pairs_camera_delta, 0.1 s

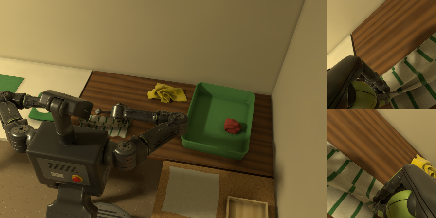R -231 70 1849, -2 68 73, 6 -73 68, 0, tips 15 36 125, 21 49 125, 4 48 126, -13 47 121, -28 49 110. L -442 43 1871, -3 69 72, -21 70 -68, 0, tips 14 -37 126, 21 -51 126, 3 -53 126, -13 -47 122, -28 -49 109. Base. Camera 2248, 2 -69 -72

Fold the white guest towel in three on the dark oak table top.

R: position x=-2 y=+22 z=+5 rotation rx=-0.4 ry=-0.5 rz=+0.4 thumb thumb_x=+1 thumb_y=+11 thumb_z=-3 index index_x=-1 index_y=-4 index_z=-2 middle middle_x=+0 middle_y=-4 middle_z=-2 ring ring_x=+0 ring_y=+0 ring_z=+0 little little_x=+0 little_y=+0 little_z=+0 | L: position x=-3 y=+23 z=+5 rotation rx=-0.2 ry=-0.1 rz=+0.0 grip=-1 thumb thumb_x=+2 thumb_y=-14 thumb_z=-4 index index_x=-1 index_y=+7 index_z=-2 middle middle_x=+0 middle_y=+3 middle_z=-2 ring ring_x=+0 ring_y=-1 ring_z=+0 little little_x=+0 little_y=-1 little_z=+0
